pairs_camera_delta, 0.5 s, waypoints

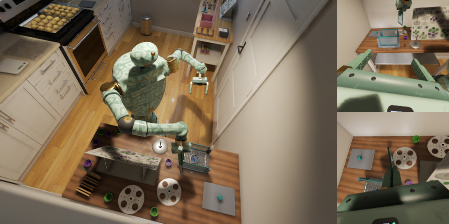R 75 296 923, 2 96 27, -99 5 -11, 3. L 233 -152 1214, -16 96 -24, -95 -9 29, 110. Base. Camera 1164, 7 -55 -83

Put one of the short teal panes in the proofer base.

R: position x=+34 y=-69 z=+74 rotation rx=-0.1 ry=+9.4 rz=+14.7 grip=-3 | L: position x=+0 y=+0 z=+0 | base forward=+0 left=+0 turn_left=+0.0
